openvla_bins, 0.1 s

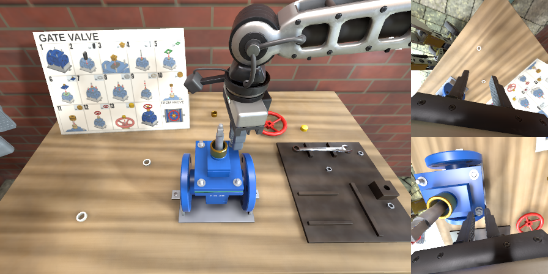R 64 5 416, 0 66 75, -12 -75 65, 20. L -284 -4 273, 0 66 75, -50 -65 57, 43. Base. Head 0 49. Camera 476, 0 -66 -75

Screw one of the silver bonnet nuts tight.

128 127 129 128 100 96 63 128 128 128 128 128 128 99 128 128 128 128 128
